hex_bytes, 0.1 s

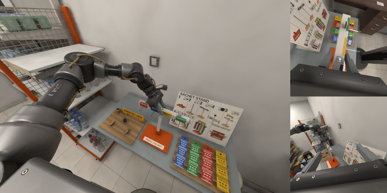R 499 292 154, -57 7 82, 82 3 57, 110. L 111 449 399, 54 79 -30, -49 0 -87, 39. Base. Head 17 40. Camera 739, 0 64 77, 100 0 0

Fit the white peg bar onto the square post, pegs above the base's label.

8008008008008008000008008008008008008007E2800800800800800
